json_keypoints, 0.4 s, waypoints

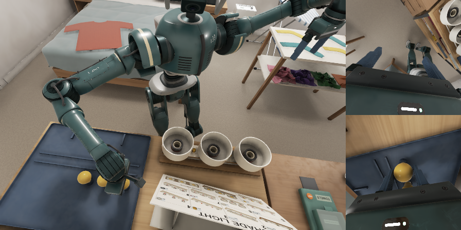R 406 -455 64, 0 0 -100, 83 -55 0, 49. L 351 332 401, 0 0 -100, 0 -100 0, 110. Base. Camera 609 -397 736, -50 31 -81, 45 89 7
{"right": {"points": [406.6, -455.0, 184.0, 377.7, -436.3, 64.0, 434.9, -474.2, 63.9]}, "left": {"points": [350.6, 331.7, 521.4, 350.7, 266.7, 401.5, 350.5, 396.7, 401.4]}, "base": [0.0, 0.0, 0.000]}

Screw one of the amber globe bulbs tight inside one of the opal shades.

{"right": {"points": [406.5, -455.0, 194.0, 380.4, -438.1, 74.0, 432.2, -472.4, 74.0]}, "left": {"points": [350.4, 331.6, 521.2, 350.6, 266.6, 401.3, 350.4, 396.6, 401.2]}}
